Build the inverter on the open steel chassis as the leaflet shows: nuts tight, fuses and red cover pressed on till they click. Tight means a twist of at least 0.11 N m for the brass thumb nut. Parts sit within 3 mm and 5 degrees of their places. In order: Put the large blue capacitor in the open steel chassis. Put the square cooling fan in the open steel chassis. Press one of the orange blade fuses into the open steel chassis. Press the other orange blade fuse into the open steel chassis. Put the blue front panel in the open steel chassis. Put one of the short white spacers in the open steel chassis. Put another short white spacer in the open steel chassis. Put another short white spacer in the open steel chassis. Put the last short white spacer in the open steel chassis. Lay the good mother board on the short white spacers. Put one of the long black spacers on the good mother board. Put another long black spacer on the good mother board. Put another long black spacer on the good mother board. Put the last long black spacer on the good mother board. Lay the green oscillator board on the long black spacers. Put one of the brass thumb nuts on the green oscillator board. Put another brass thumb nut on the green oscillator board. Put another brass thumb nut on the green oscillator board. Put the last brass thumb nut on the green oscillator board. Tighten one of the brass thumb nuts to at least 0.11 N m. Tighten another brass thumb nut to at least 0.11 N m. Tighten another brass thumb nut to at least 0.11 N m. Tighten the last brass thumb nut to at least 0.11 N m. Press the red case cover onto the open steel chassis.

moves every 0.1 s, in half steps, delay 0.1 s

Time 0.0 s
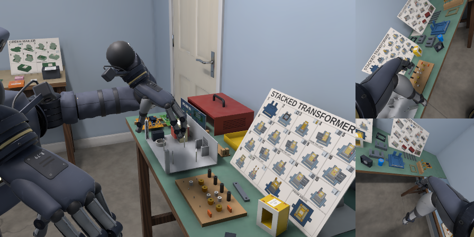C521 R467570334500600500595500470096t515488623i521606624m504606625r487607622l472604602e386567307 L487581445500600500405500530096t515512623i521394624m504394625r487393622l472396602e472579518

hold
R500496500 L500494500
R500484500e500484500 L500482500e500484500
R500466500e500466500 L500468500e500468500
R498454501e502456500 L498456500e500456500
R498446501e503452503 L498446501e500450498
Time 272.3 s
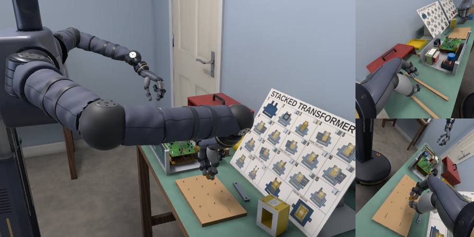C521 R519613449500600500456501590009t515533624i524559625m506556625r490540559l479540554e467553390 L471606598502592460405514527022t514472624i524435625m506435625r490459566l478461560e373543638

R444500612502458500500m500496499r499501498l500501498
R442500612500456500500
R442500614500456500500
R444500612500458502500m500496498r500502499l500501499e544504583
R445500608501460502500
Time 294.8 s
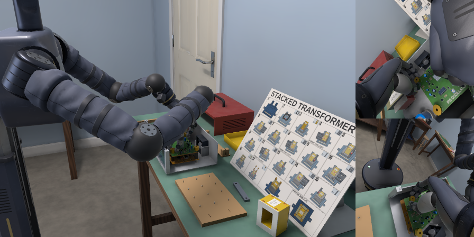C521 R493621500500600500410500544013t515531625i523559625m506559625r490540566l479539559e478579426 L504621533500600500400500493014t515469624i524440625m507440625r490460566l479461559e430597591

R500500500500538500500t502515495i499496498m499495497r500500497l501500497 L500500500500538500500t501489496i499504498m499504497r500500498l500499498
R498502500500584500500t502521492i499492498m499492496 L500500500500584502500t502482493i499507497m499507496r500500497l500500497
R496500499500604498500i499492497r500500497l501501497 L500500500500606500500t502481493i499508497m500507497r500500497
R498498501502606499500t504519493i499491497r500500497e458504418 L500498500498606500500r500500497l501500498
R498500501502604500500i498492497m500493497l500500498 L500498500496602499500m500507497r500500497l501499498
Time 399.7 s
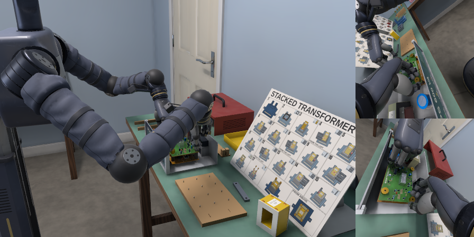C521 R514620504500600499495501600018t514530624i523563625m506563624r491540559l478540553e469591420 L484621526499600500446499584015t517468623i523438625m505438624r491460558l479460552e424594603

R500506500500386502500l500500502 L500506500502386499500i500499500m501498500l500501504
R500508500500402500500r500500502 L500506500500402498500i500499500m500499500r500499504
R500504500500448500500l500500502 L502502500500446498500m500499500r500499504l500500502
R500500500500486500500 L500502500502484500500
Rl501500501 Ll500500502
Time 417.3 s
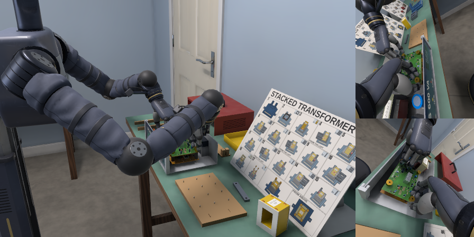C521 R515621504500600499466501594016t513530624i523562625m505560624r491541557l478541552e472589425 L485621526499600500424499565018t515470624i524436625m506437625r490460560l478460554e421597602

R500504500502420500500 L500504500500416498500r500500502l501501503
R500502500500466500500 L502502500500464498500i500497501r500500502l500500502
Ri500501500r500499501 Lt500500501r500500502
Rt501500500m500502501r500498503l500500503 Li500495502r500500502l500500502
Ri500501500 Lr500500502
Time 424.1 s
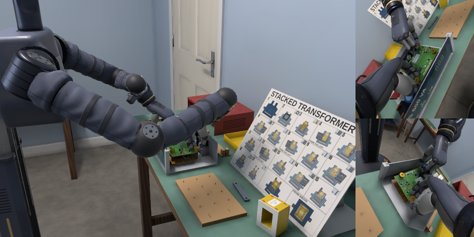C521 R514622504500600500426500567015t512530623i523562625m505560624r490543556l478542551e479583438 L485622526501600500402501522020t515471624i524436626m506436626r490460565l478460558e429585606

Li500501500
L500502500
Lm501499500
Rt501501501
L498502500500500502500i500500499
Rt501501500
R500500500500498500500t502499501i500497501m501499502r500497510l501497509 L500502500500498500500t500495500i500505500m500504500r500500501
R500500500500494500500 L500502500500496500500i500499500
Rt502499500i500496500 L498502500500494500500m499505500
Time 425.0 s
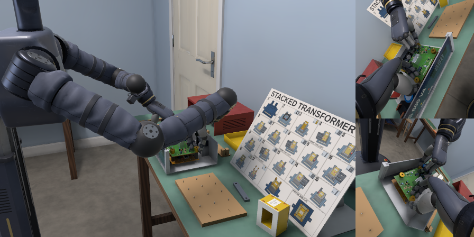C521 R515622504500600500426500567015t513531624i523562625m506559624r490542558l479540553e479583438 L485622526500600500402500521018t515470624i524436625m507437625r490460566l479461559e430585606

Rt501508498i500498499m500499499l500500501 L498502500500498500500t500497499i499502499m499500499r500500499
R498500500500518500500t501515496i499495498m500496498r500500498l500501498 L500500500500520500500t501490497i499506499m499502498r500500497l500499498
R500500500500560500500t501513497r500500497l501500497 L502500499500562500500t502483494i499510498m500505497l501500497
R498500500500590500500t502513497m500496499r500500497l501500497 L500500498500592500500t502482493i499509497m500506497r500500497l501500497e491446545
R496500499500594500500t503514496i499494498m500496498r500500497l501500497 L497498495500594500500t500481493m500505498r500500497l501500498
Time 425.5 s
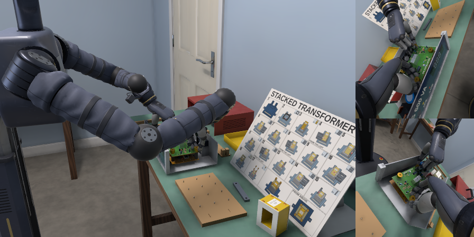C521 R515622504500600500440501580010t514533624i523559625m506557624r490540564l479539558e477586434 L485622527500600501408499539011t517466624i522439625m506442623r490460564l479461557e428583609

R498500501502588500500t504516495i499493498m499495498r500500497 L499498496498588500500i499510497m500504499r500500497l500500498
R498500501502586500500t505517494i499493497m499494497r500500497l500500498e459534457 L499498496498584501500t503483494r500500497l500500498
R496500501502584500500t505518494i499492497r500501497l500500498 L499498498498584500500t505483494r500500497l500500498
R495498503502584500500t505516495m500496498l500501498 L497498497500584500500
R495498503500590500500r500501498l500501498 L497498497500588502500t505482493m500504498r500499498l500499498
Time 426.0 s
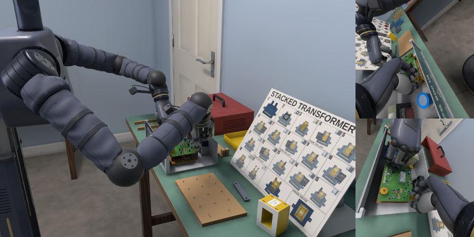C521 R515622504500600499519501598008t513534624i524558625m505555624r490540559l479539554e466594420 L485622527500600501468500595007t514464623i523440625m506445623r490460560l479461554e432571613

R495500503500598498500e469538517 L496498499500598502500t505481493i499511496m500505498
R495498505500588498500 L494498499498590500500
R497498505502550499500t506515496i498493498m500497499r499501499l500501499 L494498499500550500500r499499499l500499499
R497498505 L494498501
Rt506514496m500498499l500501499 Lt505482494m500502499r500499499l500499499
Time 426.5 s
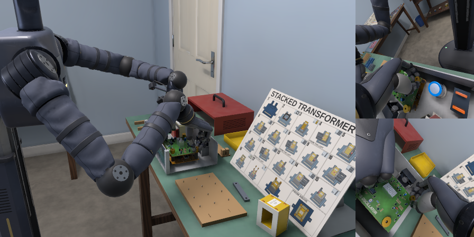C521 R515622504500600500580500560008t513534624i524558625m506555623r490541557l479540552e459602423 L485622526501600500539500592006t515464623i524440625m506447622r490459557l478459552e442571602

Rt506512496i499495498m500499499r500501499
Rt505510497i499496499
R497498505500500500500t503507498i500497499m500499500 L493498502500502502500t503489496i498506498m500501499
R497498505500504500500t501502500i500499500m500499500 L493498502500506502500t501497499i500502500m500501500
R497498505500506500500t500499500i500501500m500501500r500499501 L493498502502506500500t500501500i500499500m500499500
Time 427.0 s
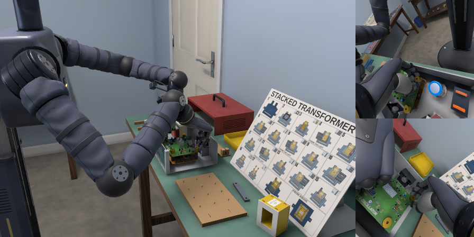C521 R515622503500600500581500559009t514533624i523559625m506556624r490543556l478541551e459602423 L485622526500600499540500592007t515465624i524440625m506446622r490458557l478458551e442571602

R497498505500502500500t500498500i500502500m500502500 L493498502502502500500t500502500i501498500m500498500
R497496505500484500500t500497500i500504500m500504500 L493496502502484500500t500503500i500496500m500496500
R497494505500440500500t501497500m500504500 L495494503502442500500i500497500
R498492501500406500500 L495496503502406500500i500497500e451494560
R498492500500404500500m500502500l500500501 L497498503500400500500i500501500m500499500
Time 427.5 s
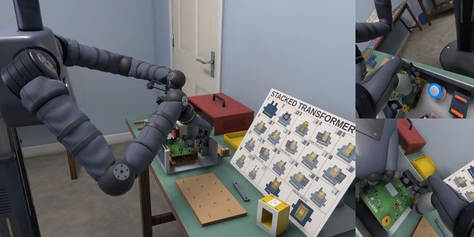C521 R515622504500600499569501572017t513529625i524563625m505559624r490542557l478541551e461600421 L485621526500600500524500597015t514469624i524436625m506443623r490458557l478458551e439571605

R500496500502410500500t501500500i500501500m500503501r500500503l500500503 L500498502500408498500i500502500e460500540
R502500499502410500500m501503501r500499504l500499503 L498500501500410500500e457542518
R502500499502406500500t501501500r500497504l501498505 L498500500498406500500e451590490
R500500500500404500500r500499505 L500500500500402498500m500501499e452618460
R496506501500394502500m500501500l501499504 L501504504502392499500e467610439
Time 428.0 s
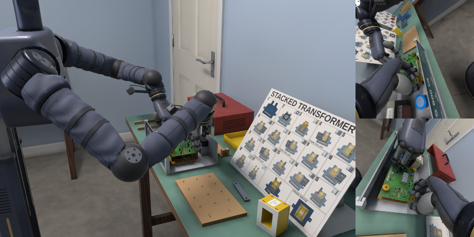C521 R515621504501600500487500599020t514529624i523564625m506563625r490540561l478540555e471590423 L484621526499600500440499580015t514469624i524438625m506441623r490458557l478458551e427579612

R492510498500394502500r500501503l500500502 L499506504500392498500
R487510493498430501500 L500502500500430498500m500501500
L499500498502474499500i500497501
Ri503504501 Li500496501
R499502498498498501500i501501500 Li501495501
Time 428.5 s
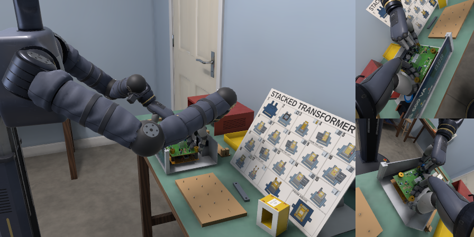C521 R515622505501600501427500568019t514529624i523563625m506564625r490540565l478539558e479583437 L484622526500600499402500522013t514470624i524441624m506442622r490458557l478458551e423597600

hold
Ri499500500 Li501494501
Rt500501500i499496500m500499501r500500501l501500501 Lt501496500i500498502m500495503r500502510l501503509
R500502498500496500500i500495500m500497501 L500500500500496500500i500500502
R500502498500494500500i500495500l500500501 L500502500500492500500t501498500i500501501
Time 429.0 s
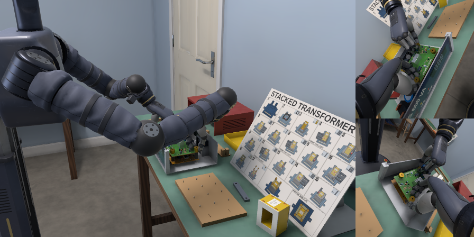C521 R514622504500600500426500567019t515529625i524563625m506562624r490540565l479539559e479582438 L484622526500600500402500522014t514469624i524440624m506441623r490459559l479460553e423597600

Rt501503499i500500499m500501500 Lt501493498i500500499m500503499r500499501l500500501
R500502500498510500500t501510498i499498499m500499499r500500499l500500499 L502502500502510500500t502485495i499503498m500507497r500500497l500499498
R500502500498552500500t502517495i499495498m500496498r500500497l501500497 L502502500502552500500t502479492i498506497m499510495l501500497
R500502500500594500500 L502502500500592500500m499507497r500500497l501500497
R498500500500606500500t503516494i499494498m500496498r500500497l501500497 L502500500500606500500i499507498m500506498r500500497
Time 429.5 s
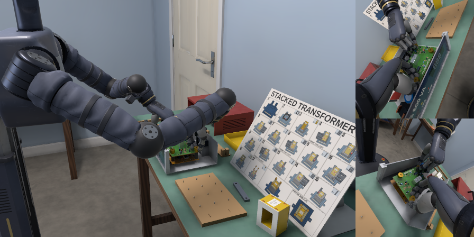C521 R515622504500600499437501577011t514533624i523559625m506558624r490540565l479539558e477584435 L484622526499600501407499536010t515466624i523441624m506441624r490460564l479461558e423595602

R498500501502602500500t505517494i499493498m500496498r500500497 L502498500498602500500t502481493r500500497l500500497e521440534
R497500503502598499500t506518494i498492497r500500497l500500498e454536452 L502498500498598500500r500500497
R497498503502598499500r500500497l500500498 L502500500498598500500i499508497r500500497l500499498
R497498503502600500500t506519494i498491497m500495498r500500497l500500498 L500500500498600500500
R497500505500604500500l500501498 L500500500498606501500t500482493r499499498l500499498
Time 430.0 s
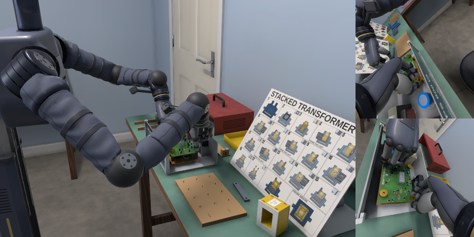C521 R515622504500600499527501596008t512534623i523559624m506557623r490540560l479539554e465594419 L485622527500600501475499597009t516465623i524441624m506442624r491460559l479461554e429581609

R497498505500598498500 L500498498498600501500
R497498505502562499500t507519493r500501498l500501498 L497498497498562501500
Li497513496m500501500r500499499l500499499
hold
R499498506r499502499l500501499 L494498501
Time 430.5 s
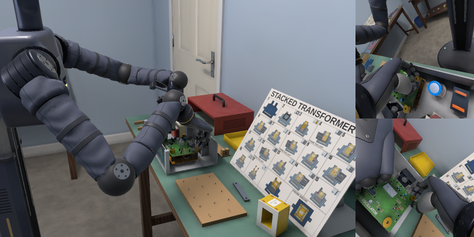C521 R515622503499600500581500559008t512535624i523558625m506557623r491541557l479541551e460600422 L485622526500600500540500592007t515464623i524439625m506445623r490459557l479459552e440579599

R499498506500500498500t505513496i499493498m500497499r500501500l500501500 Lt500487496i499509497
R499500506500504498500t502504499i500498499m500499499l500500501 L494500501500504500500t500496499i500502499m500500499
R499500506500506500500t500499500i500501500m500501500r500499500l500499500 L494502501500508500500t500501500i500499500m500499500
Rt500498500i500503500m500503500r500499500l500499500 L496500501502504500500t500501500i500497500m500497500
R497496503500488500500t501498500i500504500m500503500 L496496501502486500500t500502499i500497500m500497500
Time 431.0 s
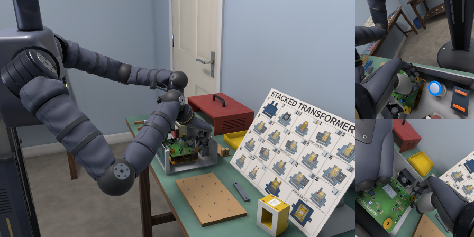C521 R515622504500600500582500557010t512533624i524559625m506557623r490541557l478541551e460601422 L485622526500600499543500590010t515466624i523439625m505445623r490459557l478459551e440579599

R497492503500446500500 L495494503502446500500
R500490502500408500500i500501500m500501500e525464473 L496494501500408500500i500498500
R500492500500394500500e530462487 L498496501500392500500i500501500e438520553
R502496499502392500500e535464508 L498498500500392500500e435554521
R502498500502394500500 L500498500499392498500e435586487
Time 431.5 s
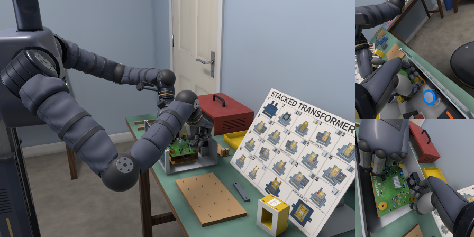C521 R514621504500600499537501593016t513530624i524562625m506560623r490541557l478541551e465594419 L484621526499600501486499599015t515468623i523436625m505440624r490459557l478459551e431581607

R501498502502394500500 L502500500500390498500m501501499e449578471
R500502500502390500500 L501502502500388498500
R498508500502386500500 L500504500500384498500
R500506502500414500500 L500502500499412498500
R501502502500462502500t499501499 L502502500500458498500m499501500
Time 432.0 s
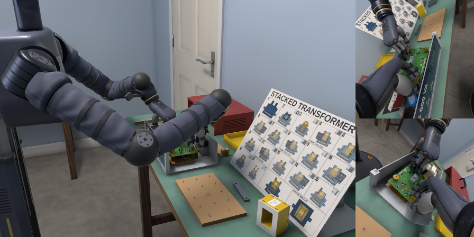C521 R514622504501600500439500579016t513530624i524562625m506560623r490541557l478541551e477584433 L484622526499600500408499539014t515468623i523439624m506441623r490459557l478459551e420600599

R500500500
Li501496501
hold
Lt501499500i501495501
Rt503498501i500498501m500499502r500500510l501499508 Lt501499501i500497502m501498502r500501509l501502508
R500502500500498500500 L500502500500498500500t501492498i500501500m501501500r500501507l501502506
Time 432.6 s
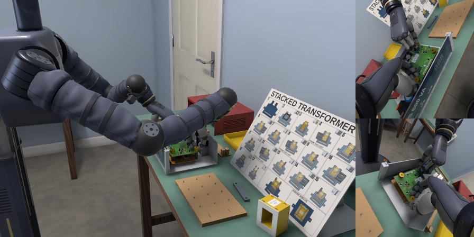C521 R514622504500600500427500568016t512530623i524562625m506560623r490541557l478541551e479582438 L484622526500600500402500522014t515469623i523440624m505441623r490459557l478459551e420602596

R500504500500496500500i500496500m500497501 L502504500500496500500t502484495i499505498m500505498r500499502l500500502
R500504498500494500500i500494500m500496501l500500502 L502504500500494500500t502483494i499507497m500507496r500500497l500500498
R500502498m500496500 Lt502483495i499507498m500507498r500500497l500500498
Ri500499500m500495500 L502502500t501484495r500500497l501499498
R502502500498512500500i500500499m500495500 L502502500500512500500l501499498
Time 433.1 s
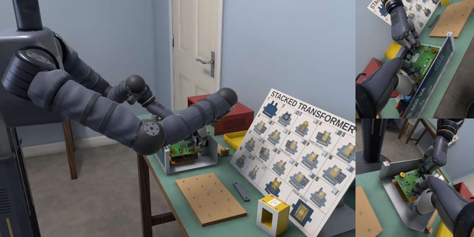C521 R514622504500600500424499565013t515528624i524557626m506556625r491541566l479539559e479582438 L484622526500600500402500519010t515466623i523441624m506442623r490460561l479461555e420602595

R502502499498552500500t501504500i499496499m500499499r500500499 L502504500500552500500r500499497l500499498
R503502497500590500500t501512497i499492498m500496497r500500498l500500499 L502504500500590500500l500500498
R501500496500606498500t502519494i498489496m500493495r500500497l501500497 L500502498500604500500
R500500498500608498500t503521493i497488495m499491495r499500497 L499502498500606500500i498509497m499504498r499499499l500499499
R499500498502608500500m499491495r499500497l501501497 L499502498498608501500
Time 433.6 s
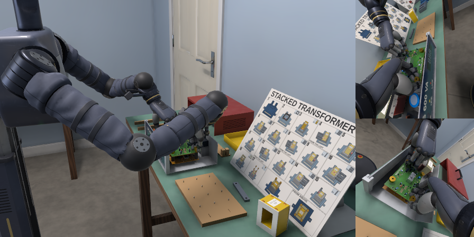C521 R515622504500600499472501596008t513531624i524556626m506554625r491541565l479539558e473588426 L485622527500600501427499569008t517465623i524440624m506444623r490459557l479459552e421594604

R499498498502596500500t505519494r500500497 L499500498498598501500t497485494m500502499r500499499l500499499
R498498500502556499500r500500497l500500498 L497500497496558499500
R498498500502520499500r500500497l500500498 L497498497498520500500t493486495i499511496m501500500r500499499
Rt505516495i498490496m500494497l500500498
Rt505513496i498491497m500495498r500501497l500501498 Lt491486495m501499500
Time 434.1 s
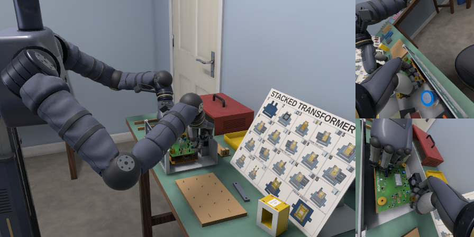C521 R515623504500600500537500593008t513532624i523555625m505553624r490540560l479540554e465594417 L485622527500600500485500599007t521464623i523439625m505446623r490457556l478458551e428587605

R498498500500502500500l500501498 L495500497500504500500
R498498500500516500500r500501498 L495500497500516500500t490486494
R498498500500528500500r500501499l500501499 L495500497500528500500
R496498499500532500500 L495500497500534500500
R496498499498530500500t504514496i498490496r500501499 L495498497500532502500t498485495i498514495m500500501
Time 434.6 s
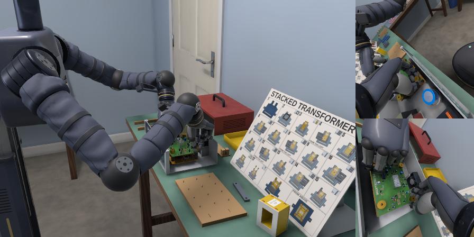C521 R515622504500600500547500588008t514531624i524556626m506554625r490542557l478541551e464595417 L485622527501600500496500600006t513464622i523439625m506446622r490457556l478458551e430587604

R496498501498518500500t504516495i498489496m500493497 L492498498500520502500
Rt504518494i498488495m500492496 L492500500502508500500t506489497i498514495m500500501
R496498501500502498500t504513496i498491496m500495497r499501499 Lt507488496i498515495m500502500
Ri497490496m500494497 Lt508487496
Rt504516495i497490496 Lt508486496
